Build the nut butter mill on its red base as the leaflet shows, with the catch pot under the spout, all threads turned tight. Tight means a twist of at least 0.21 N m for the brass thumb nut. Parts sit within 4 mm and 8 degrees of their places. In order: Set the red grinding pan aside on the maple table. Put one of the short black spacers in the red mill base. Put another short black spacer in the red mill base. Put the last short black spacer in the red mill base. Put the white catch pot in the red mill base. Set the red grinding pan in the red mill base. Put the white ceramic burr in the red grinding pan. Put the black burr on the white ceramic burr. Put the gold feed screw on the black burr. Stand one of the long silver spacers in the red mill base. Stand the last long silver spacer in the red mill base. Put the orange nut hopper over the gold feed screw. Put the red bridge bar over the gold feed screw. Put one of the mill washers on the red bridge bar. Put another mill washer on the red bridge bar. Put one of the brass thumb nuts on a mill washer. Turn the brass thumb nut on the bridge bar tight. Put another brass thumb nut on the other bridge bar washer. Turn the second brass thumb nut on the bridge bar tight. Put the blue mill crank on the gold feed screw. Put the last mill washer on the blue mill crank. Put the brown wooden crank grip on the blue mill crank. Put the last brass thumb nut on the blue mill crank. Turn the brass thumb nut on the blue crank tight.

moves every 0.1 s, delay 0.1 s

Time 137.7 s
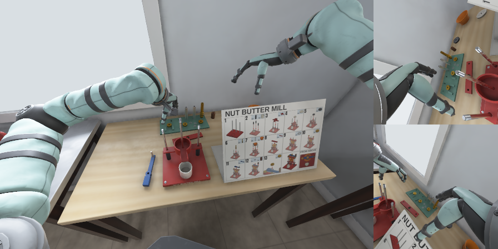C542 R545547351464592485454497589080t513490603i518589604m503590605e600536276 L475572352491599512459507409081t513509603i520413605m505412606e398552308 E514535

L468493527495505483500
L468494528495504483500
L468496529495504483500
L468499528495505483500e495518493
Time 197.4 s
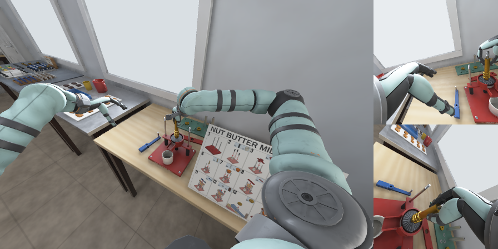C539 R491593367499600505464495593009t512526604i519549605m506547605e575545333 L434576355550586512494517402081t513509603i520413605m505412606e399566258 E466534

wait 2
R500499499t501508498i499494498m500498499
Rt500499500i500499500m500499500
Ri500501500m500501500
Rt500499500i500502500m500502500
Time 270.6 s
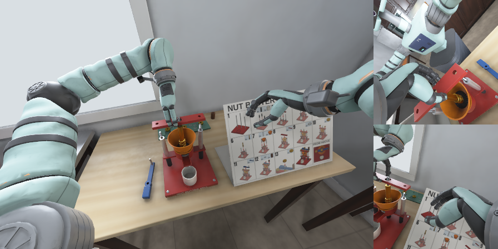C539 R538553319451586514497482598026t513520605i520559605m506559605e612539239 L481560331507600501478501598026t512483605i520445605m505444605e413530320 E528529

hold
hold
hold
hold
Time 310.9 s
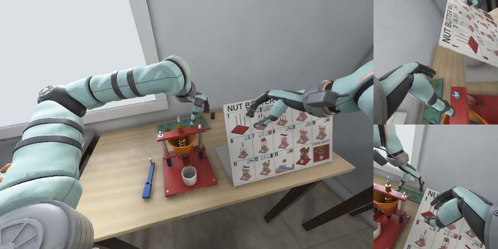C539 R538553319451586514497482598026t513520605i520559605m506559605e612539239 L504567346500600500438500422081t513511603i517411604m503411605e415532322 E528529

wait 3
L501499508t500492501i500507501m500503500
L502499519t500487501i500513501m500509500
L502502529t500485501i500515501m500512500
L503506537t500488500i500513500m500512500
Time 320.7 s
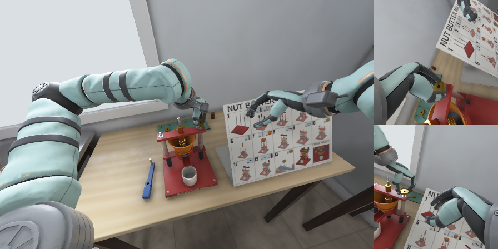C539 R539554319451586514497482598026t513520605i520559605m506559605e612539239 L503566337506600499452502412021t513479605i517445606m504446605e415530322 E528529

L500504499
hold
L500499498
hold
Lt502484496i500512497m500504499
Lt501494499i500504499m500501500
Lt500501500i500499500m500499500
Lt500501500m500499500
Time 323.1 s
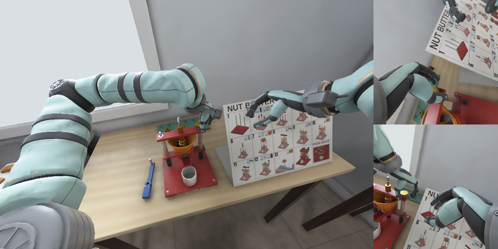C539 R538554319451586514497482598026t513520605i520559605m506559605e611539239 L507569337500600500452500412033t513484605i518438605m503438605e419531324 E528529

L471499504
L484499490t495495499
L509499480
L529498479t499499500
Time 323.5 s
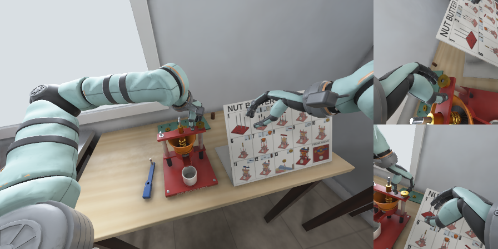C539 R539554319452586514497482598026t513520605i520559605m506559605e613539239 L499569338500600500452500412034t513484605i517438605m503438605e413531321 E528529

L530499492
L516498508
L490497517
L470498517
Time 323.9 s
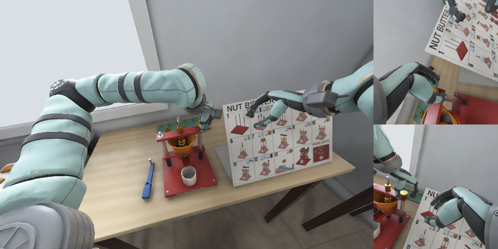C539 R538554319451586514497482598026t513520605i520559605m506559605e611539239 L508569336500600499452499412033t512483605i517438605m503437605e422530325 E528529

L471499504
L484500490
L510499481
L530498480
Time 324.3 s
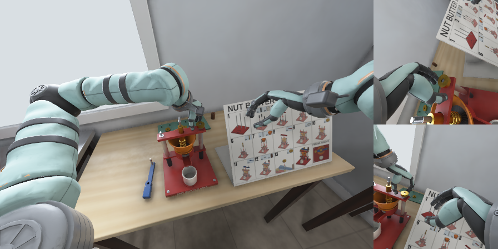C539 R539554319452586514497482598026t513520605i520559605m506559605e613539239 L499569338500600500452500412033t513484605i517438605m503438605e413531321 E528529

L529499492i501503500
L516498507
L490498517
L470498518
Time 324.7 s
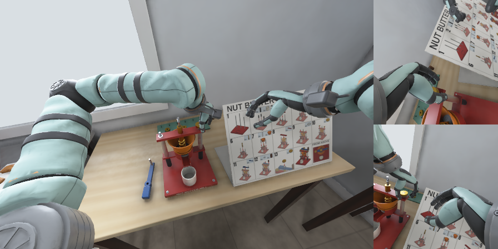C539 R538554319451586514497482598026t513520605i520559605m506559605e611539239 L508569336500600499452499412033t512483605i518438605m503438605e422530325 E528529

L471498504
L484499489
L510500480
L530499480
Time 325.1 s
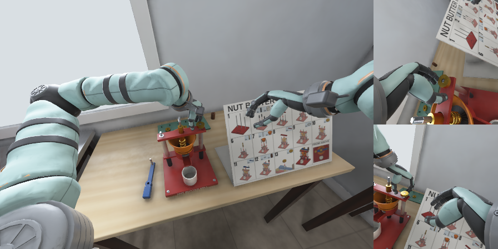C539 R539554319452586514497482598026t513520605i520559605m506559605e613539239 L499569338500600500452500412033t513484605i518438605m503438605e413531321 E528529

L529498492
L516498508
L490498517
L470498517
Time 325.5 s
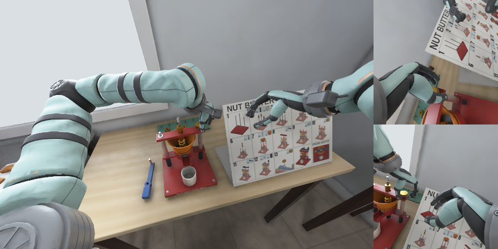C539 R538554319451586514497482598026t513520605i520559605m506559605e611539239 L507569337500600499452499412033t512484605i518438606m503438605e419531324 E528529

L471498504
L484499490
L510499480
L530498479
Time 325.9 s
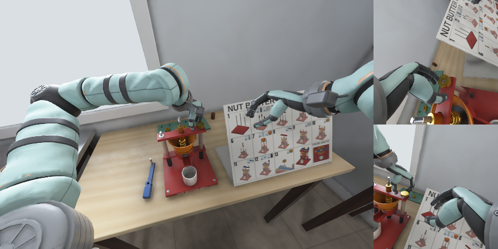C539 R539554319452586514497482598026t513520605i520559605m506559605e613539239 L499569338500600500452500412033t513484605i518438606m503438605e413531321 E528529

L530499492
L516498508
L490498517
L470498518
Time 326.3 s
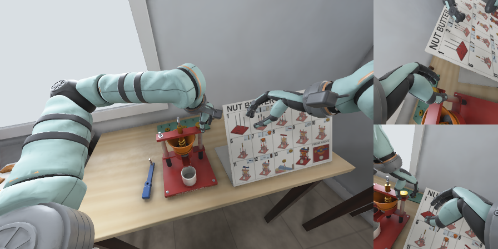C539 R538554319451586514497482598026t513520605i520559605m506559605e611539239 L508569336500600499452499412033t512484605i518438606m503437605e422531325 E528529

L471498504
L484499489
L510499480
L529498480
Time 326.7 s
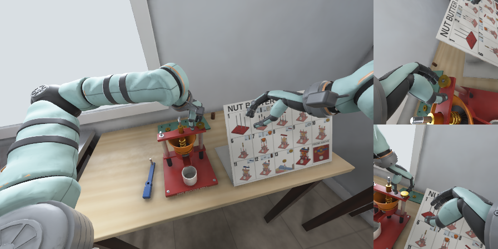C539 R539554319452586514497482598026t513520605i520559605m506559605e613539239 L499569338500600500452500412034t513484605i518438606m503438605e413531321 E528529

L529499493
L516498508
L491498517
L470498517
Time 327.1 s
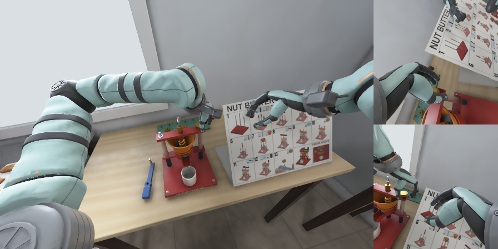C539 R538554319451586514497482598026t513520605i520559605m506559605e611539239 L508569336500600499452499412033t512484605i518438606m503437605e422531325 E528529

L470498504
L484499489
L510499480
L530499480
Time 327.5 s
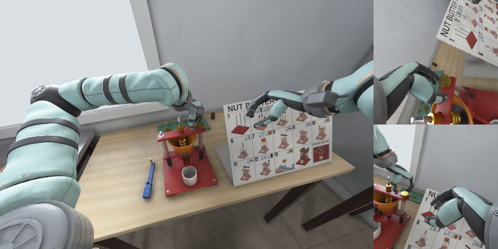C539 R539554319452586514497482598026t513520605i520559605m506559605e613539239 L500569337500600500452500412034t512484605i518437606m503438605e416531322 E528529

L530499493
L516498508
L490497517
L470498517
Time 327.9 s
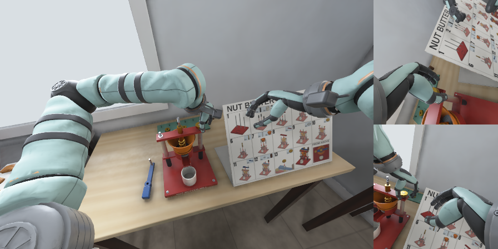C539 R538554319451586514497482598026t513520605i520559605m506559605e611539239 L508569336500600499452499412033t512484605i518438606m503438605e422531325 E528529

L470499504
L484499489
L510499480
L530498480
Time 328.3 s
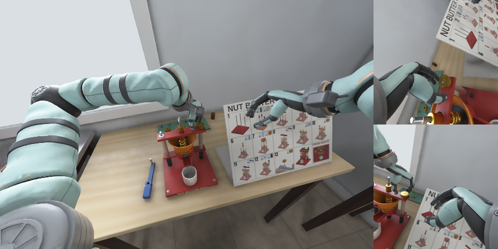C539 R539554319452586514497482598026t513520605i520559605m506559605e613539239 L499569338501600500452500412034t513484605i518438606m503438605e413531321 E528529

L530498492
L516498508
L490498517
L471499517
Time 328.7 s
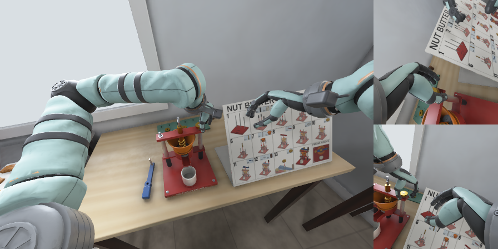C539 R538554319451586514497482598026t513520605i520559605m506559605e611539239 L507569337500600499452499412033t512484605i518438606m503438605e419531324 E528529

L481499504
L500500492
L507500491
L505499495
